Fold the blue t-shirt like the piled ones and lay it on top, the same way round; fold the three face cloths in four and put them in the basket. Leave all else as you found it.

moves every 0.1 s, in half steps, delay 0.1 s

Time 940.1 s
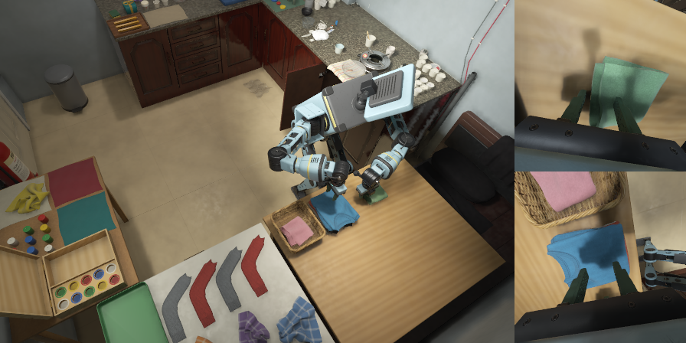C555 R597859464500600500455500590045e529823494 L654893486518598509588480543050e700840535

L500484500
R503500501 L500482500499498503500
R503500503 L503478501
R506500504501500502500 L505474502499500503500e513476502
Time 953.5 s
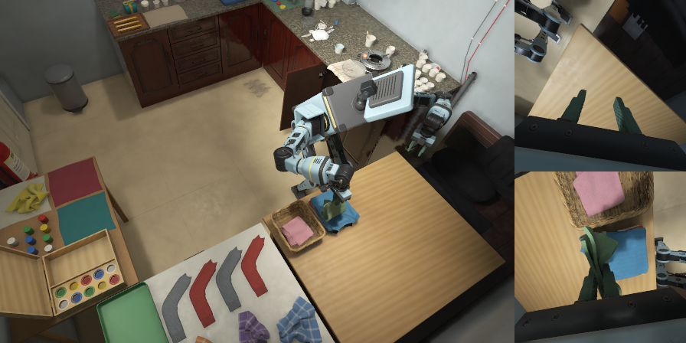C555 R595846445504600492454509589011e536819491 L724864538486597478584500445050e773834612

R422506456
R422508456500498500500
R423510458
R427514458
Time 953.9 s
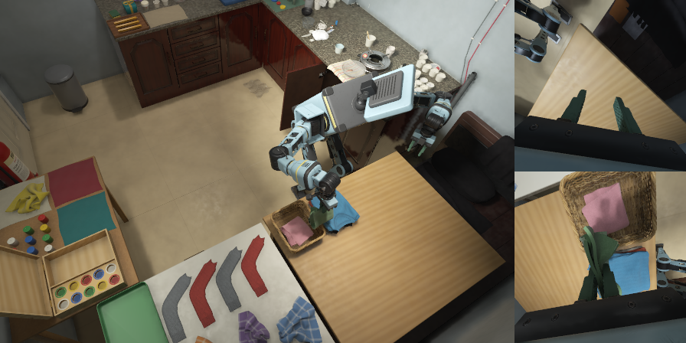C555 R578848435504600492454509588011e531821494 L724864538486597478584500445050e773834612

R435516462
R446518469
R456522473500498500500
R468530477
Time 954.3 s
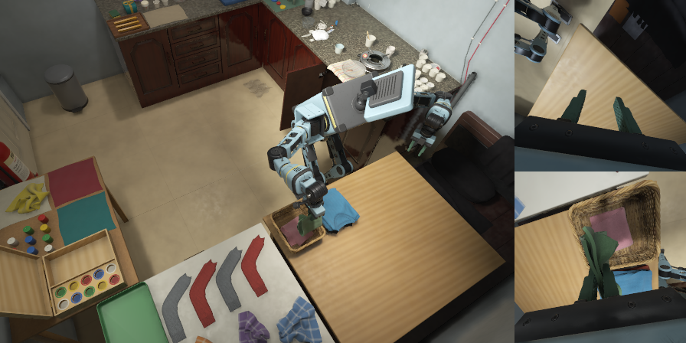C555 R565851427504600492453509588011e529823495 L724864538486597478584500445050e773834612

R476538481498500501500e493504505
R482540485
R486538490
R489532493
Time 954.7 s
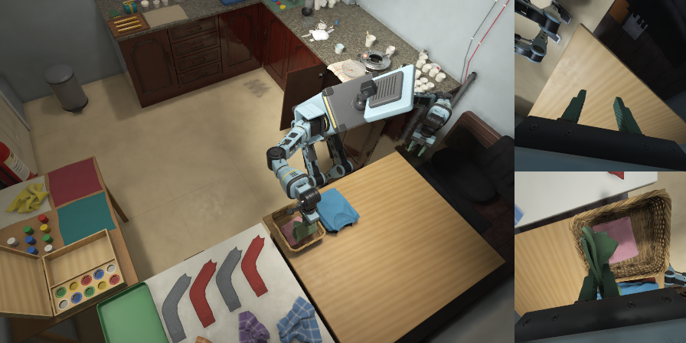C555 R560860423504600491453510588011e527825495 L724864538486597478584500445050e773834611

R492524495
R497512497
R500504500500498500500
hold
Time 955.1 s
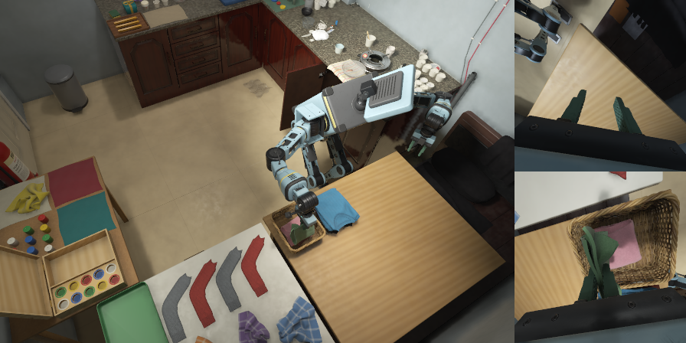C555 R559864422504600491453510588011e526827496 L724864538486597478584500445050e773834611

hold
R500500500500500500500
hold
hold
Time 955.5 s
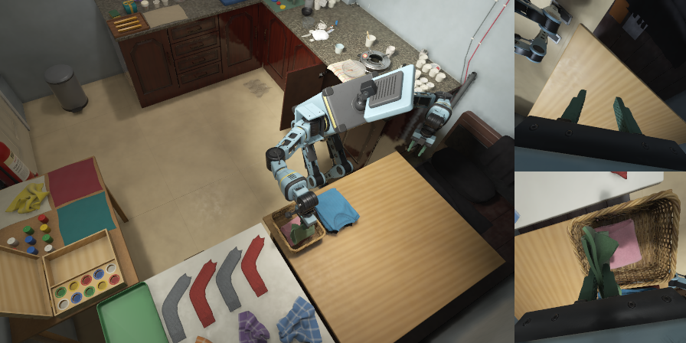C555 R559864422505599491453510588011e526827496 L724864538486597478584500445050e773834611

hold
hold
hold
hold
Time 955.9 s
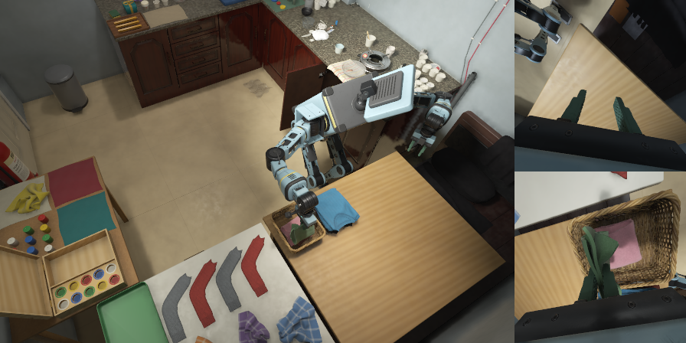C555 R559864422505599491453510588011e526827496 L724864538486597478584500445050e773834611

hold
hold
R502502495499498498500
R505506490497500499500
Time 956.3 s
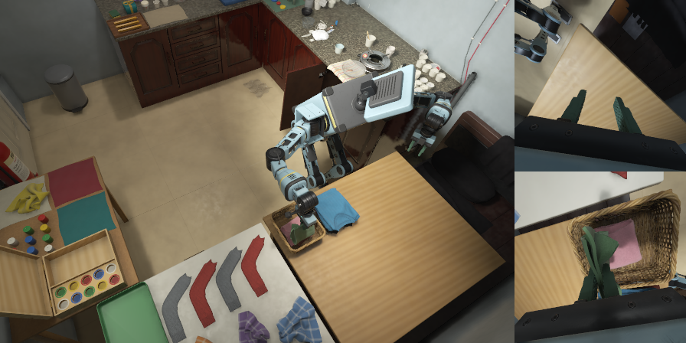C555 R559864422505599491453510588011e526827496 L724864538486597478584500445050e773834611

R506512487495500498500
R507516485492500496500
R506520487490500495500
R503522490490500495500
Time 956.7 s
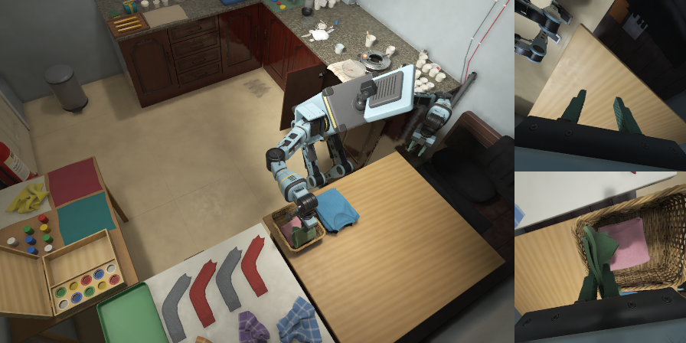C555 R560867419507599487453515587011e526828496 L724864538486597478584500445050e773834611

R499522498490498495500
R496522508492498495500
R492520518492500495500
R489520523
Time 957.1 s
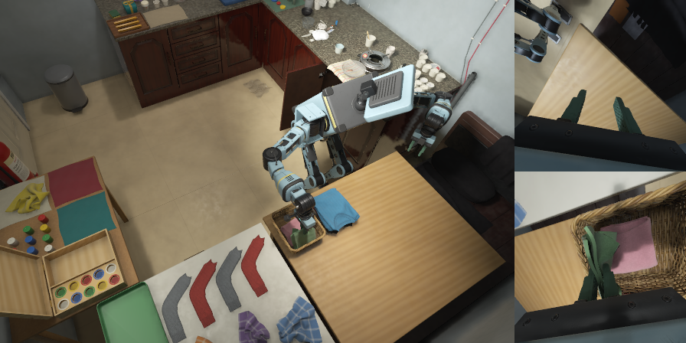C555 R560872420511597480453522586011e522830499 L724864538486597478584500445050e773834611

R487518524495500498500
R487518524495500498500
R487516524497500497500
R487516524497500497500
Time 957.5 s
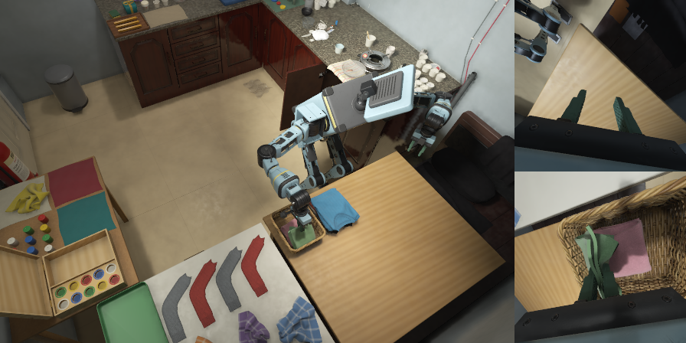C555 R557876425512597477454526585011e516833505 L724864538486597478584500445050e773834611

R487516524
R487516524
R487516522
R489518521
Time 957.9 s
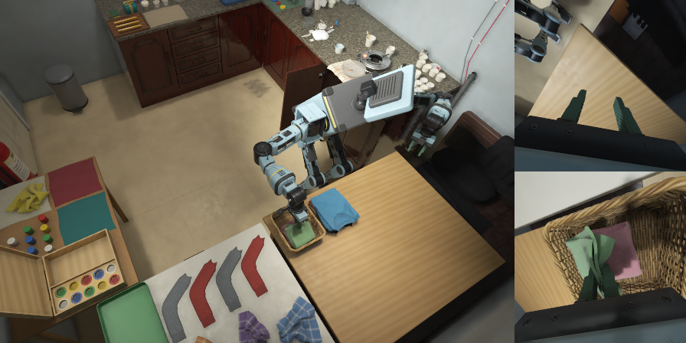C555 R554879430513596476454528585011e511834510 L724864538486597478584500445050e773834611

R490516519
R491512516
R492508514
R495506508
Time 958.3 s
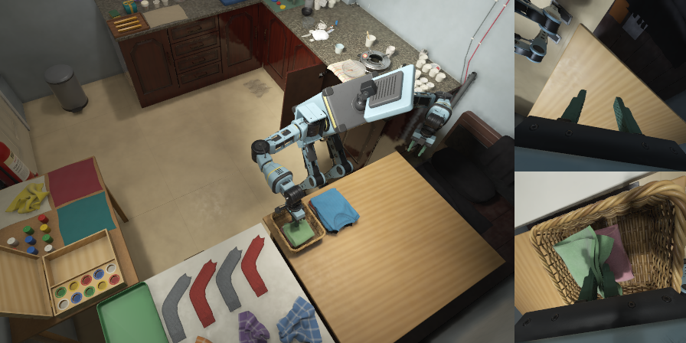C555 R552882434513596476455528585011e508835514 L724864538486597478584500445050e773834611

R498504505
hold
hold
hold
R500500500498500501500
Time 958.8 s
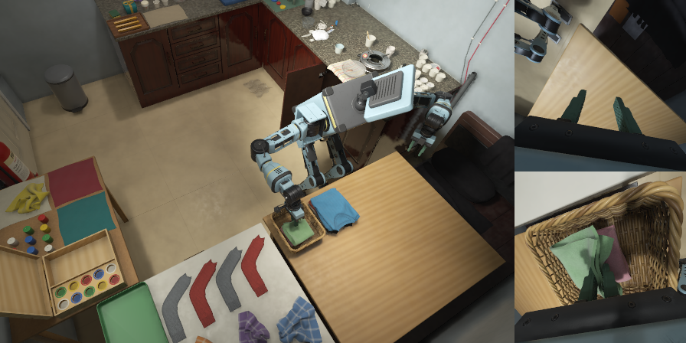C555 R552883435513596476455527585011e507835515 L724864538486597478584500445050e773834611

hold
R497502503498498501500
R495504504
R494504507499496498500
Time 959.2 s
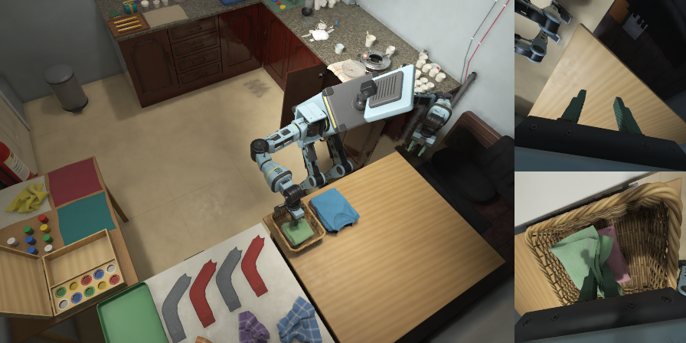C555 R551883436513596475454528584011e507835516 L724864538486597478584500445050e773834611

R494504507499496498500
R494504507500496500500
hold
hold
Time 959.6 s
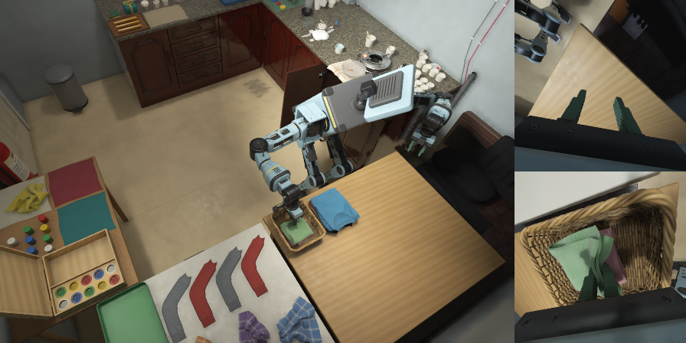C555 R550884437514596476452528583011e506836518 L724864538486597478584500445050e773834611

hold
R500500500
R499502503500500500514
R495502508
R492504514498498501520
R492504514
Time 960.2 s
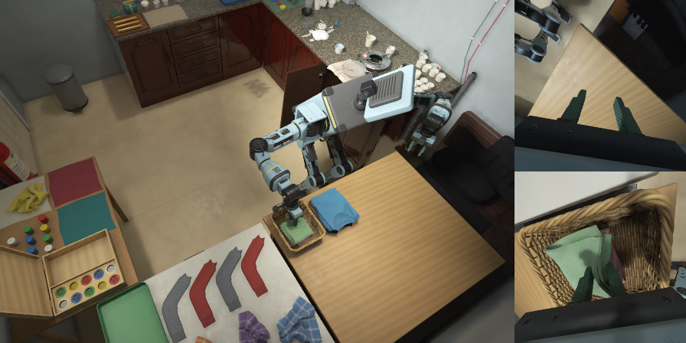C555 R550885438514596476452527583025e505836518 L724864538486597478584500445050e773834611

R492504514500500500515
R492506514
R493504511
hold
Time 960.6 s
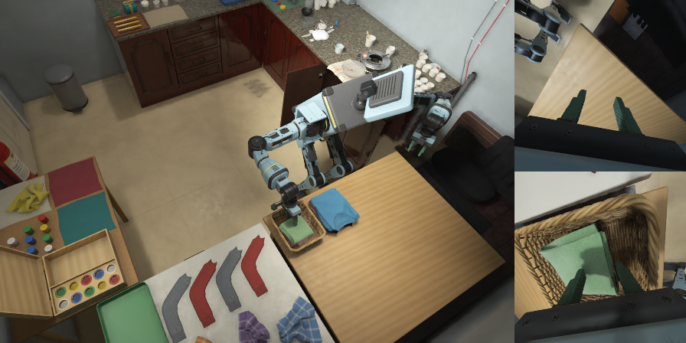C555 R548886441514596476451528583054e504836522 L724864538486597478584500445050e773834611

hold
hold
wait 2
R500484500503500501500
R500466500505500502500
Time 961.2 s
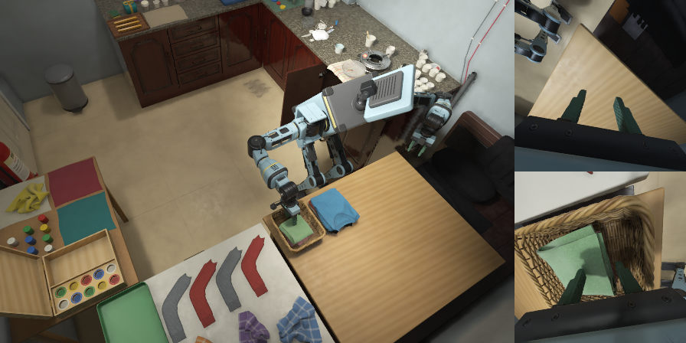C555 R548886441514596476451528583054e503836522 L724864538486597478584500445050e773834611

R500448500508500504500
R500440500510502505500
R504438499515506507500
R509440495518512508500
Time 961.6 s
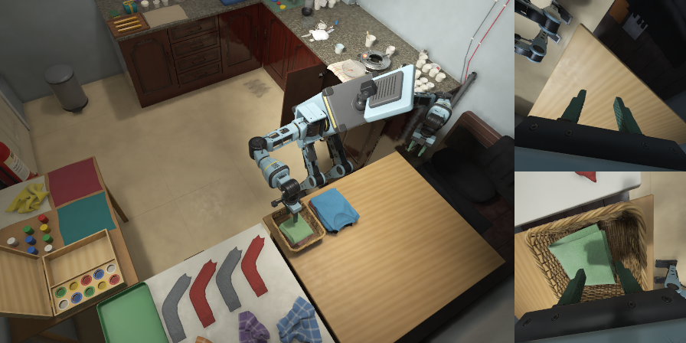C555 R548876441511597481451522584054e505835518 L724864538486597478584500445050e773834611

R519442487521514510500e543476442 Le500498500
R525446482521516510500e552470438
R527456482516514509500
R523472487514510508500
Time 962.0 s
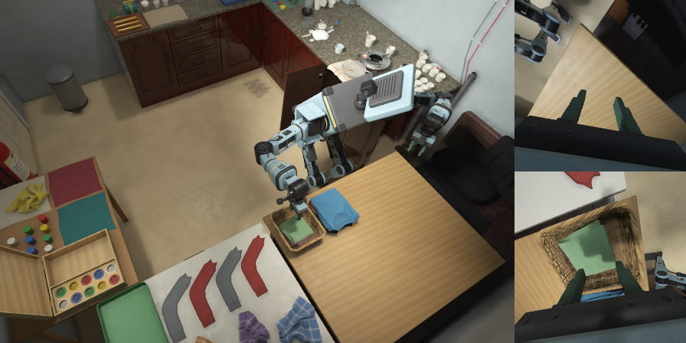C555 R551863439504600494459507591054e514830507 L724864538486597478584500445050e773834611

R512484493508506504500
hold
hold
hold
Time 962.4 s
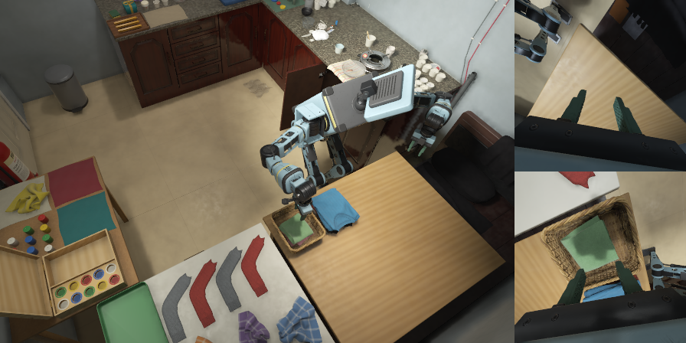C555 R554859437500600500464500593054e520828501 L724864538486597478584500445050e773834611

R510496503500504500500 L499498498500496500500
R520492508499510498497 L499494496500494500497
R531486514501516496500 L500490494498490501500
R539482520502520493500 L499488492498484501500
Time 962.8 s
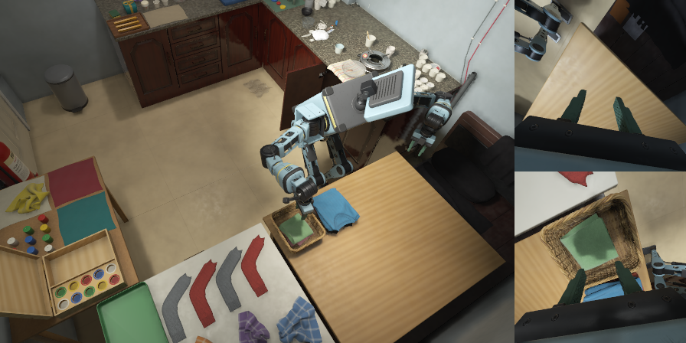C555 R556858438501600500467500595051e520828501 L724863538486597478585500447047e773834611

R551476524501526491500 L498484490496480499500
R560472529501532491497 L497482486496478499500
R567472533500534489500 L495482487496476501500
R570474534500536489500 L495480487496476501497
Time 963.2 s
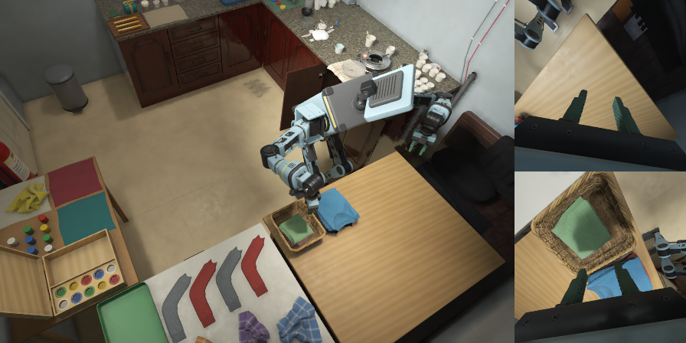C555 R567853443506600500486501599048e521827500 L724860536489596474591499459047e773833609

R570476534500536489500e509486495 L496480484496474501500
R572478533500536489497 L496480484496474501500
R572484535500536489500 L495480485496474501500
R572486535498536490500 L495480485494474500500
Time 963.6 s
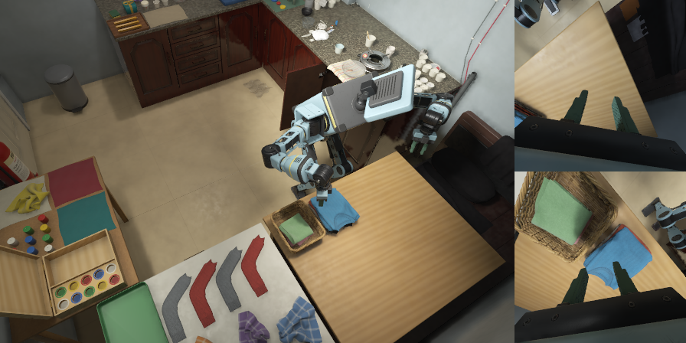C555 R582848451514599497513502599045e522825499 L723856532494595470597499478044e772831605

R571488536496538489500 L495482485496474499500e496482482
R573490537494538489497 L493482486496476499497
R573490537494536489500 L492480484496476499500
R573490537495536491500 L492480484496474499495
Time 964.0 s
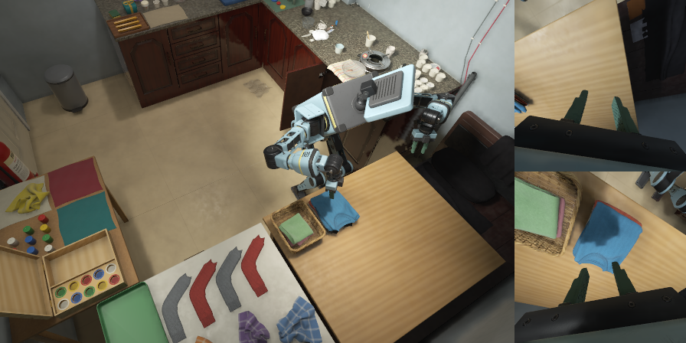C555 R598845459519597489540503591042e525823497 L721851529500594466600499497044e771828601

R573492537493536492500e530476483 L492482484496474499500
R574492539492536490500 L492482484496474499500
R575492541492538490500 L492482484495474498500
R575494541494538489496 L491482482493474498500
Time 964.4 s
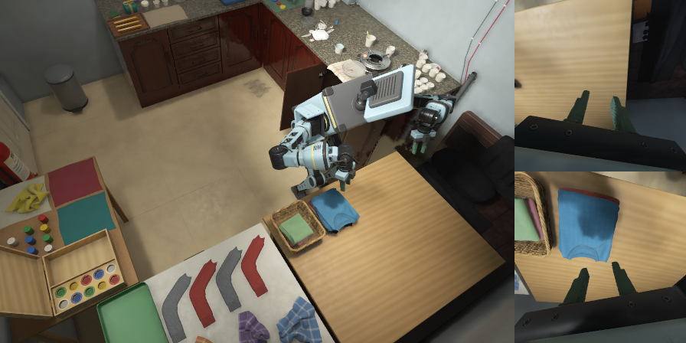C555 R614843467521595478563504577042e532819493 L720847526507593464599499516039e769824595

R571496538495536491500 L492482484496476499500
R567496537495532491500 L490484484496478499497
R557498534495528491500e556468484 L491486486496480499500e486474484
R548500527495524493497 L492488490497484499500e490472489
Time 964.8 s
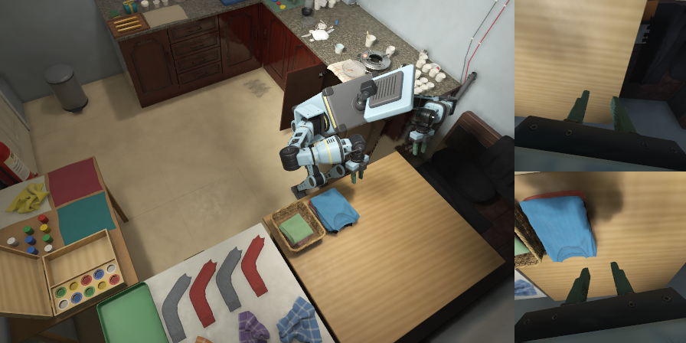C555 R629842476520592468582502558038e545813488 L718844522515591462594499534036e766821588

R535500521496518495500 L495490491497488499500e492482490
R524500514497512497500 L495496493498492501500e495492493
R514500508499506498500 L499496496498494501500e497494497
L500498500500498500500
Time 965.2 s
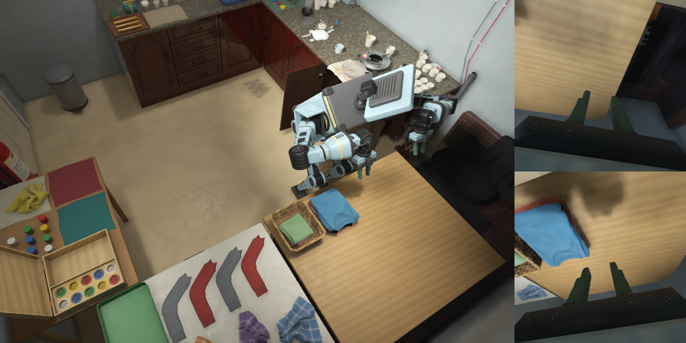C555 R638842481519590462589501545035e554808486 L717842520519591462590500543036e764816586

hold
hold
hold
B500498498
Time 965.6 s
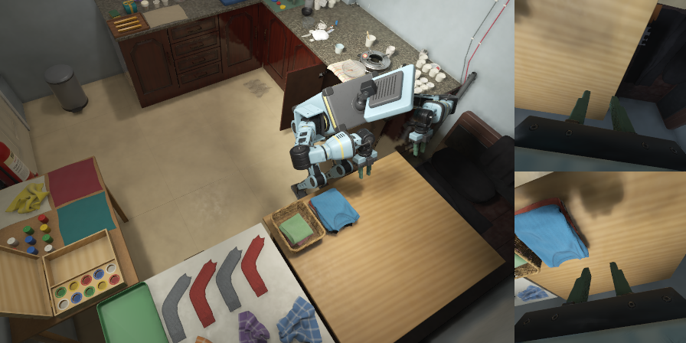C555 R638842481519591462590500545035e554808486 L717841520519591462590500544036e764816586

B500496495
B500492491
B499489486
B499486482
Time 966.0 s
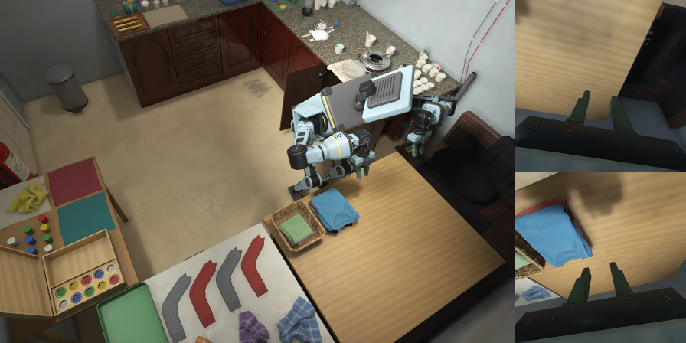C555 R634842480518591462590500543035e551808486 L713841517518591462591500543036e762816583

B499483479
B499479476
B498477473
B498475469
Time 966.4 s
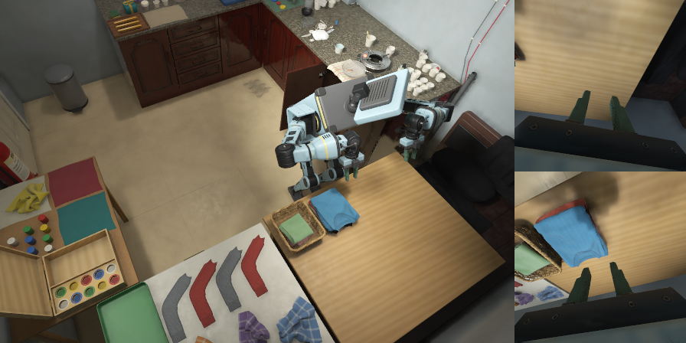C555 R618842477515591461593500537035e537808488 L699842509515591461593500536036e754816572

B498472466
B498470464
R499500498 B497468462
B497466459
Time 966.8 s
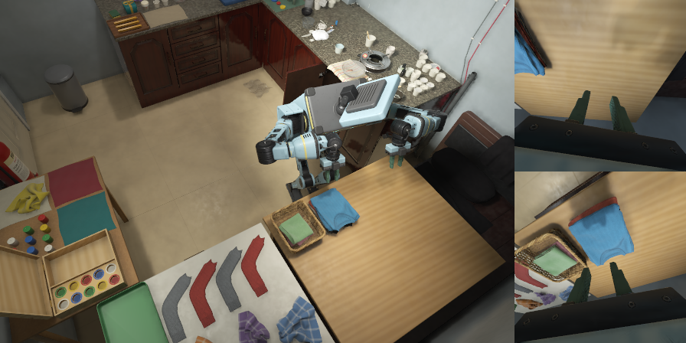C555 R592842474511591459596500527035e514808493 L677841497511591460596500526036e738816555

B497464457
B497463455
B497462454
B497462453
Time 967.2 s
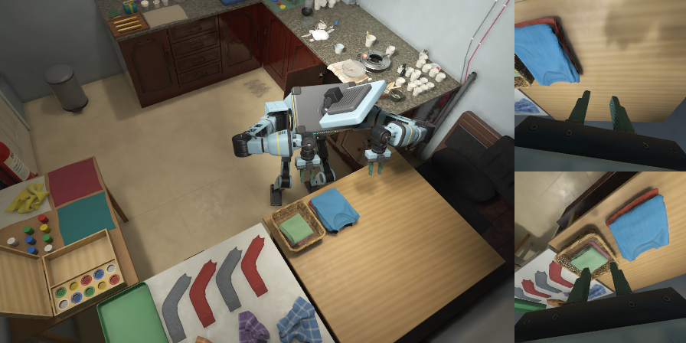C555 R560842473506591458599500514035e486808503 L647841485506591458599500513036e716816535

B497461453
B496461453
B496461453
B497461453
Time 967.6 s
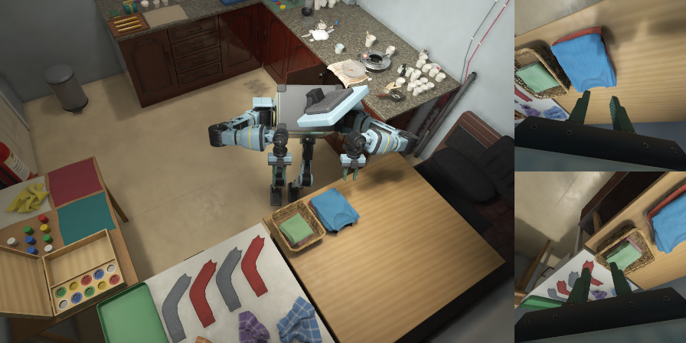C555 R525842478500591458600500500035e456808518 L613842478500591458600500499036e689816517

B497461453
B497462454
B497464456
B497465458
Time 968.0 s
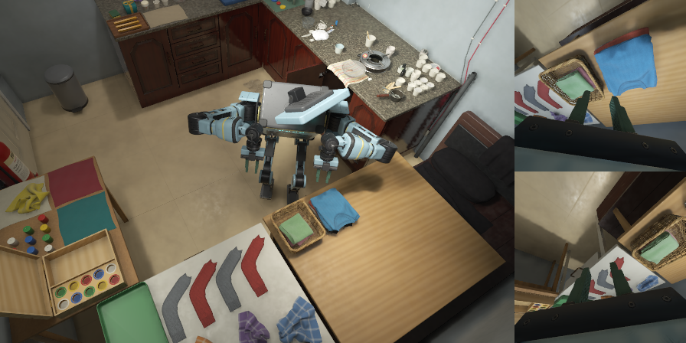C555 R492842487494591458599500486035e429808537 L579841475494591458599500485036e659816503

B497467459
B497468461
B498470464
B498473467
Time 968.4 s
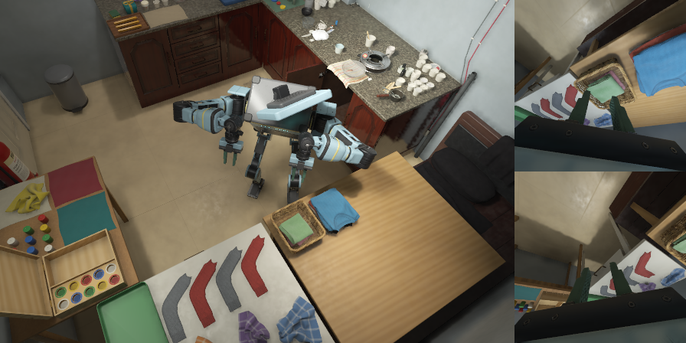C555 R465842499489591459596500474035e408808556 L549841476489591459596500473036e632816494

B498476470
B498478473
B499480477
B499483480
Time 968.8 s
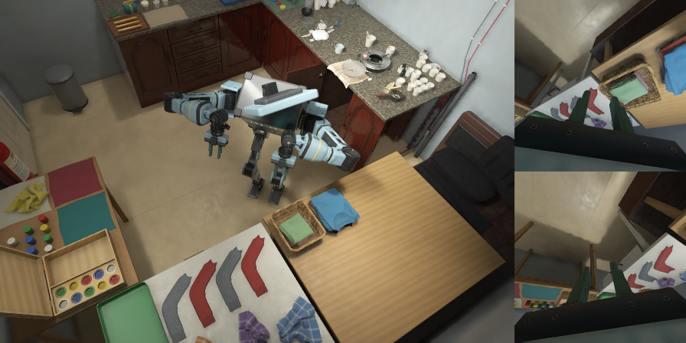C555 R446842510485591460594500465035e394808573 L528841480486591460594500465036e611816490

B499486483
B500490487
B500493492
B500496496
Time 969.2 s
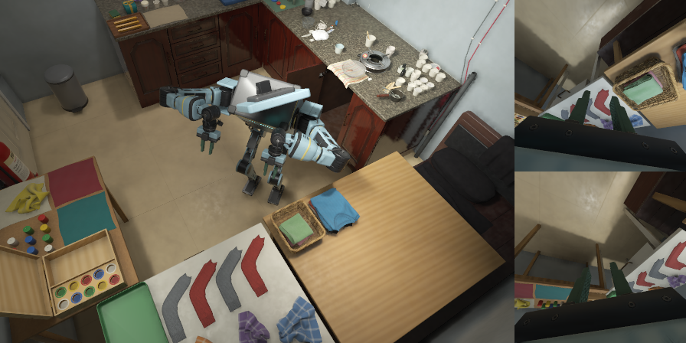C555 R437842516483591461592500461035e386808582 L517841482484591461592500461036e599816488

B501498497
B506497494
B513493489
B521488483
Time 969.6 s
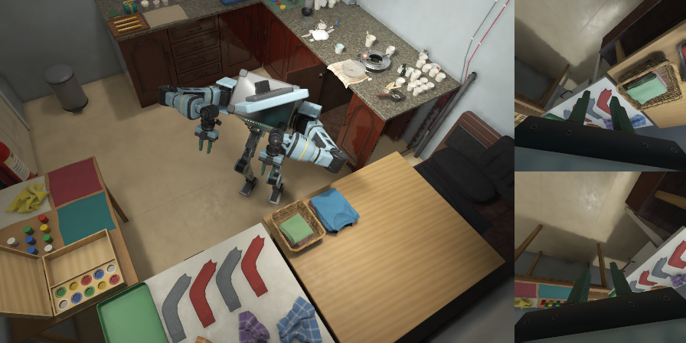C555 R434841517483590461591500460035e384808584 L514841481483591461591500459036e596816487

B528484477
B534481471
B540477466
B546474461
